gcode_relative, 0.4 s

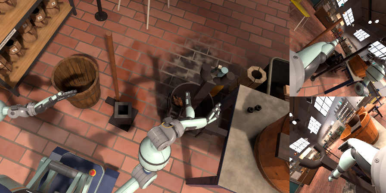R 645 -494 1039, 99 0 -10, 0 -100 -1, 96, tips 15 -12 123, 21 105 124, 4 106 126, -13 107 121. L 468 47 800, -10 -100 0, -99 10 3, 28, tips 55 -104 75, 26 -140 101, 5 -154 102, -18 -145 97. Camera 291 -354 1719, 39 8 -92, 36 -93 7

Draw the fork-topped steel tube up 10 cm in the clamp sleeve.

T1 G91 G1 X45.4 Y-1.0 Z1.1 A0.0 B0.0 C0.0 S86.8
T1 M100 (thumb) 0.2 10.8 1.1
T1 M100 (index) 0.4 -7.5 0.8
T1 M100 (middle) 0.1 -6.8 0.0
T1 M100 (ring) 0.0 -8.2 0.2
T2 G91 G1 X0.0 Y0.0 Z0.0 A0.0 B0.0 C0.0 S28.8
